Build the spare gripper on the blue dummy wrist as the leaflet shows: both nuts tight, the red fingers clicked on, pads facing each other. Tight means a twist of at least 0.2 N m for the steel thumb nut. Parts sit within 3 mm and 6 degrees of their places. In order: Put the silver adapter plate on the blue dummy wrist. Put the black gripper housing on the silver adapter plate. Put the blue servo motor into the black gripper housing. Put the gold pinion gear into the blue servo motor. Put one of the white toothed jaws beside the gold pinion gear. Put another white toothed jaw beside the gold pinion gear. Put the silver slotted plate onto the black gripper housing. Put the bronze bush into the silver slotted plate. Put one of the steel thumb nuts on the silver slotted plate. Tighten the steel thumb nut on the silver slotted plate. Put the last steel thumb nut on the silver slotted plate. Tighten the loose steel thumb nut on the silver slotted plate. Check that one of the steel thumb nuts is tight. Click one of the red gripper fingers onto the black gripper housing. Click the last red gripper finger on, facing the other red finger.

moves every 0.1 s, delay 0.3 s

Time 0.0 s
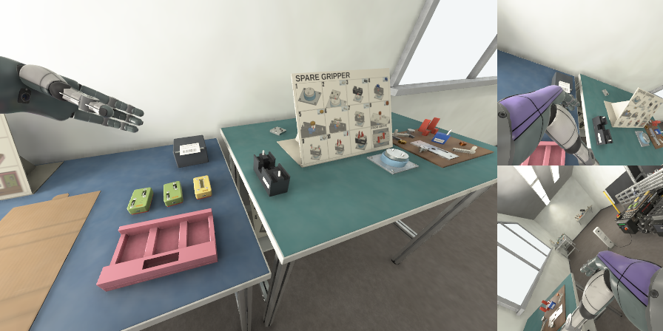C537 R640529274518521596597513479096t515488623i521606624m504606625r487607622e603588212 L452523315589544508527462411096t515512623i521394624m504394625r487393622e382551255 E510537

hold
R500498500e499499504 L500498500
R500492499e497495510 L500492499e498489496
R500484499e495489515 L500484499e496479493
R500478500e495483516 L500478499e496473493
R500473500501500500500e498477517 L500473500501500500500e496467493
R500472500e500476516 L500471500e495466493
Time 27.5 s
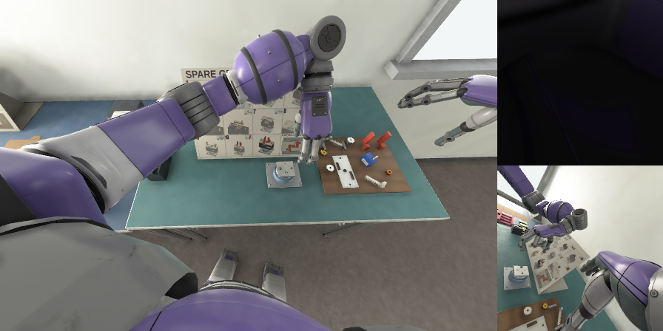C561 R599569316476594524433466566096t515488623i521606624m504606625r487607622e613569229 L537591315503600501492500600070t515496625i524411625m506411625r490460566e473560313 E515561

B500462538
B500463537
B500465536
B500466534
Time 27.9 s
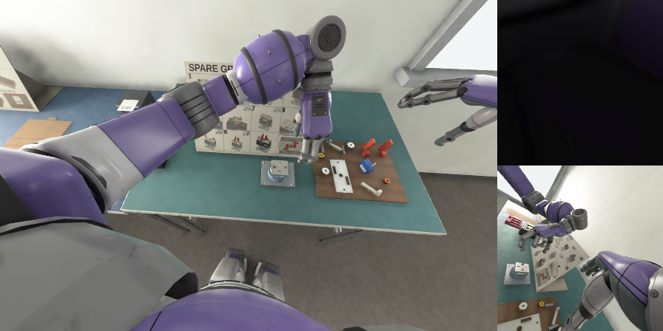C561 R599569316476594524433466566096t515488623i521606624m504606625r487607622e613569230 L537591315502600501492500600070t515496625i524411625m506411625r490460566e473560313 E515561

B499470530
B499474526
B500478522
B500483517
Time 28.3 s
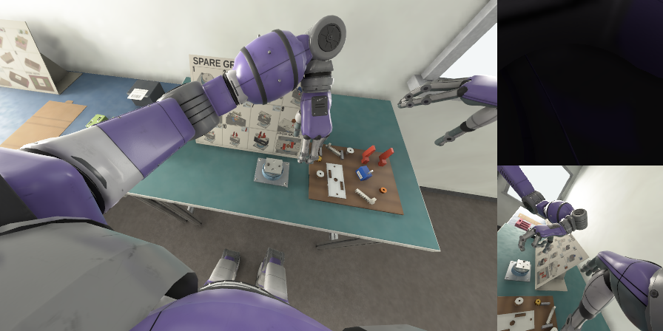C561 R599570316476594524433466566096t515488623i521606624m504606625r487607622e613569230 L537591315502600501492500600070t515496625i524411625m506411625r490460566e473560313 E515561

B500488512
B500494506
hold
hold
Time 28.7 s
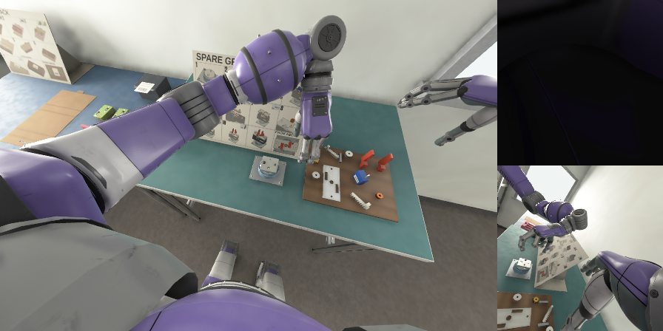C561 R599569316476594524433466566096t515488623i521606624m504606625r487607622e613569229 L537591315502600501492500600070t515496625i524411625m506411625r490460566e473560313 E515561

hold
Lt500502500i500497500m500499500r500500502
Lt500507500i499491501m499494501r500501516
Lt500512499i498488500m498488501r498486542
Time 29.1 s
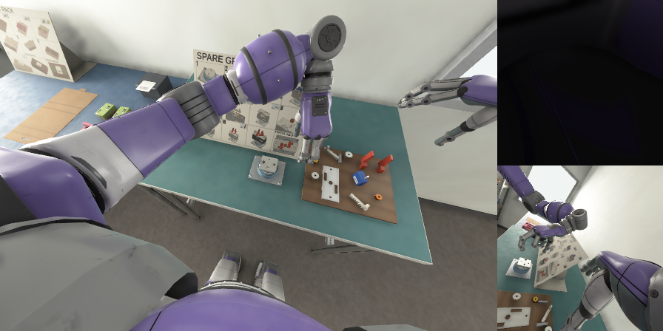C561 R599569316476594524433466566096t515488623i521606624m504606625r487607622e613569229 L537591315502600501492500600070t515496625i524411625m506411625r490460566e473560313 E515561

Lt500513498i497490499m498486500r497456552
Li498493498m499489499r497441537
Lr499449513
Lt500502500r501477500
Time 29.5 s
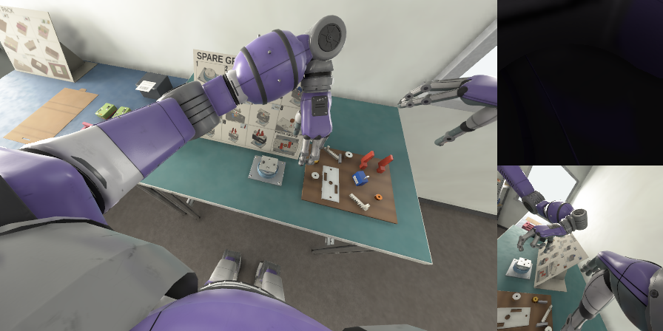C561 R599569316476594524433466566096t515488623i521606624m504606625r487607622e613569229 L537591315502600501492500600085t515503625i523402626m505404626r490461586e473560313 E515561

Li500499500r501488498
hold
hold
L487502505502496499500t500496501i500508501m500504500r500504500e479499505
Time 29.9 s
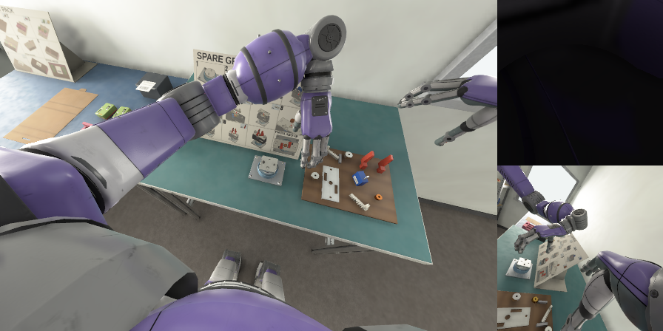C561 R599569316476594524433466566096t515488623i521606624m504606625r487607622e613569229 L537591315502600501492500600096t515512623i521395624m504394625r487398623e473560313 E515561

L472505510504492497500t500491501i500512501m500510500r500510500e457497509
L457507515506489495500t500488501i500512500m500512500r500511500e440501506
L450508518507487494500t500494500i500505500m500512500r500511500
L446509520507485494500t500495500i500503500m499505500r500504500
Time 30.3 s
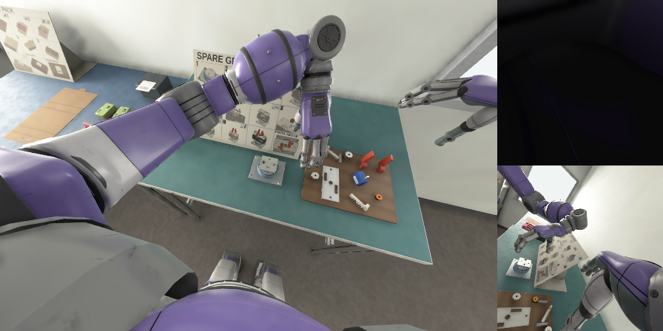C561 R599569316476594524433466566096t515488623i521606624m504606625r487607622e613569229 L535591316503600502490499600096t515511623i521397625m504394625r488394622e470560314 E515561

L445509520507485493500i500503500m499500500r500504500
L444510520506485493500t500491501i500506500m500501500
L443510521506485493500t500497500i500502500
L441510522506484493500i500499500
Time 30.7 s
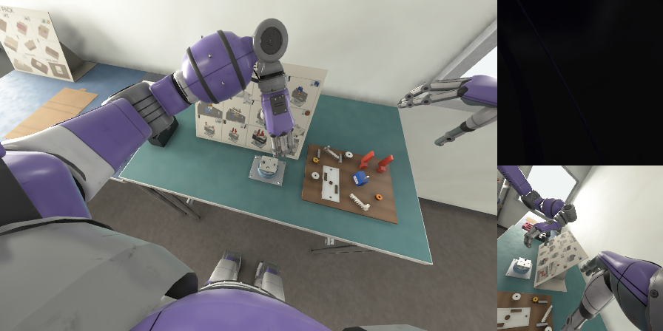C561 R599569316476594524433466566096t515488623i521606624m504606625r487607622e613569229 L516595323509599513471490595078t515501624i521408625m504408625r488408622e444562314 E515561

L444510521505485493500m500501500
L444510521503485494500t500501500
L443510522502485494500
L442510522501485494500
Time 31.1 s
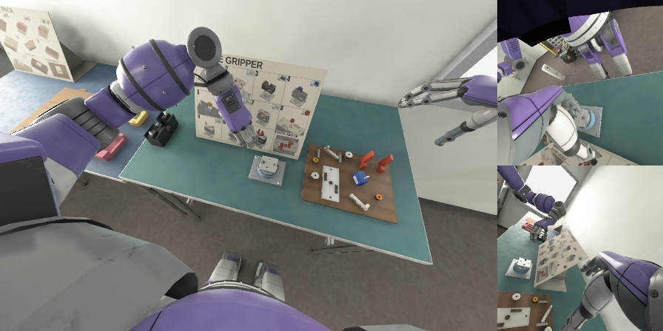C561 R599569316476594524433466566096t515488623i521606624m504606625r487607622e613569229 L492599333516596525450486585070t515496624i521411625m504409625r488409622e417562303 E515561

L444510521501485495500e471483476
L444510522500484495500e477483480
L443509523499484496500
L443510523498484497500
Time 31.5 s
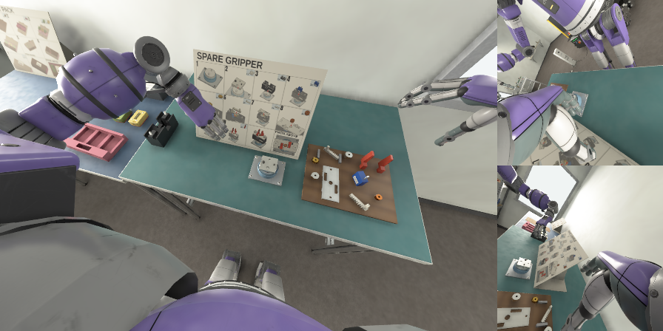C561 R599569316476594524433466566096t515488623i521606624m504606625r487607622e613569229 L469603342518593531431489572072t515497624i521410625m504409625r488409622e400558291 E515561

L445510522497484497500
L447509521497485498500
L449508520497486499500
L457507518497487500500
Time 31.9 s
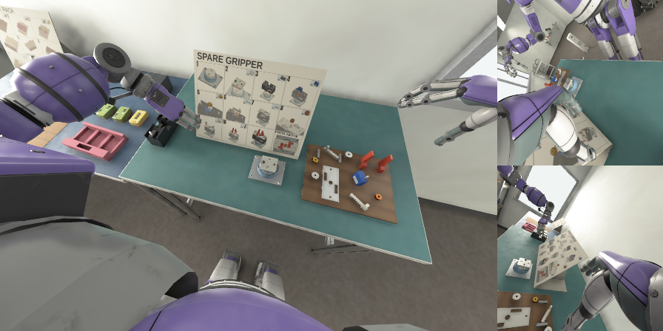C561 R600570316476594524433466566096t515488623i521606624m504606625r487607622e613569230 L445607352517592534416495554072t515497624i521410625m504409625r488409622e393552284 E515561

L463506515497489500500
L473505512498492501500
L480504509498494501500
L489502505499496501500
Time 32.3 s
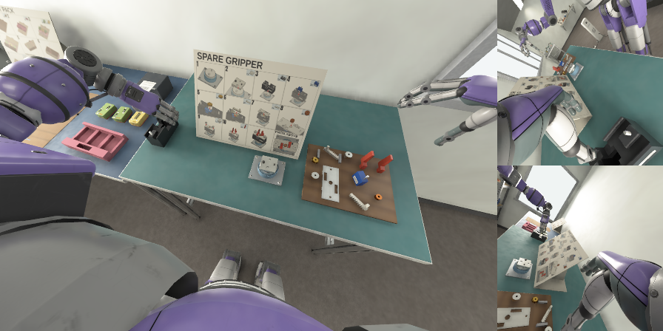C561 R600570316476594524433466566096t515488623i521606624m504606625r487607622e613569230 L424610360513594533407500536072t515497624i521410625m504409625r488409622e394553285 E515561

hold
hold
hold
L500511500
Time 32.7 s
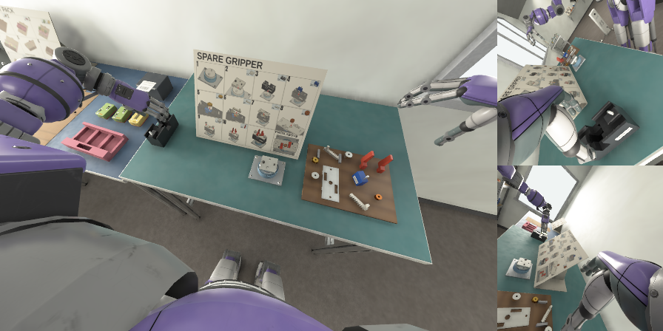C561 R600570316476594524433466566096t515488623i521606624m504606625r487607622e613569229 L415612364509595531404501527072t515497624i521410625m504409625r488409622e396554288 E515561

L501522500
L502529500500500501500
L501529500
L500528500
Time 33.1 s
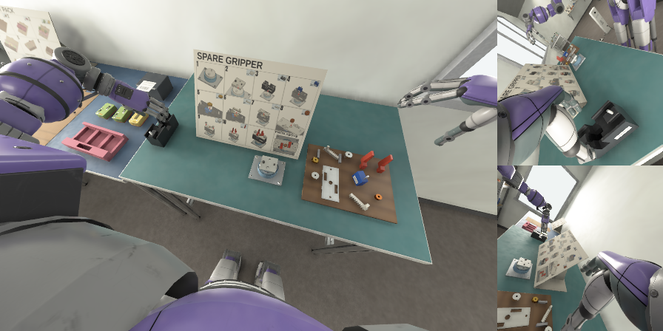C561 R600570316476594524433466566096t515488623i521606624m504606625r487607622e613569230 L414613364509595531404500527072t515497624i521410625m504409625r488409622e397554289 E515561

L500523500t500497500i500504500m500503500r500502500
L500516500t500495500i500506500m500505500r500504500
L500511500m500505500r500504500
L500506500t500499500i500501500m500501500r500504500
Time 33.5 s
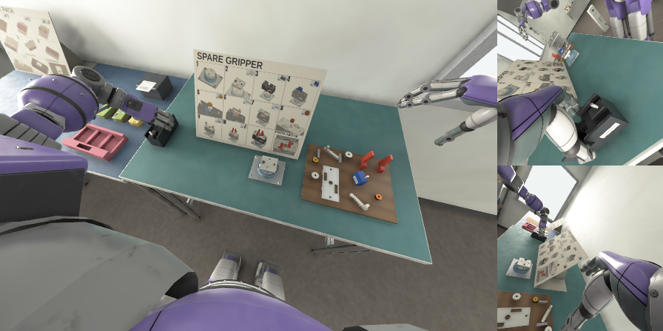C561 R600570316476594524433466566096t515488623i521606624m504606625r487607622e613569230 L415625364508595531404500527072t515497624i521410625m504409625r488409622e401560290 E515561

Lt500492500i500505500m500502500
Lt500498500i500501500m500502500
Lt500495500i500504500r500505500
Lt501484498i500510499m500507499r500508500
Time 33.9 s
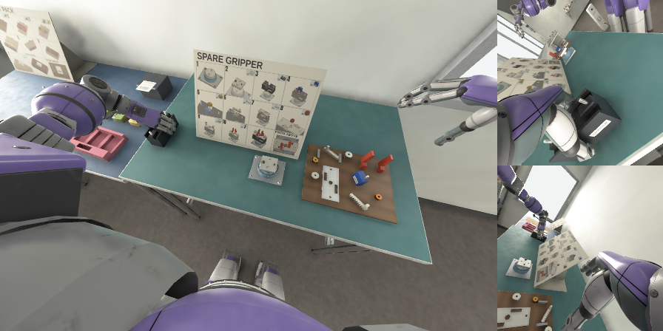C561 R600570316476594524433466566096t515488623i521606624m504606625r487607622e613569230 L415631364508595531404499527062t515492624i521416625m504414625r488414622e404562292 E515561

Lt502471495i500518498m500510499
Lt502466491i500521496m500511498r500505499
Li500520497m500508499r500506499
Lt503464490i499523496m500511498
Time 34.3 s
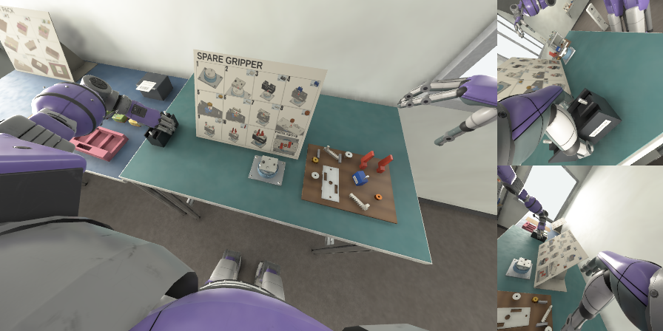C561 R600570316476594524433466566096t515488623i521606624m504606625r487607622e613569230 L415631364508595531404499527053t515487624i521419625m504417625r488419622e404562292 E515561

hold
hold
hold
L500496500
L500491500e492494497
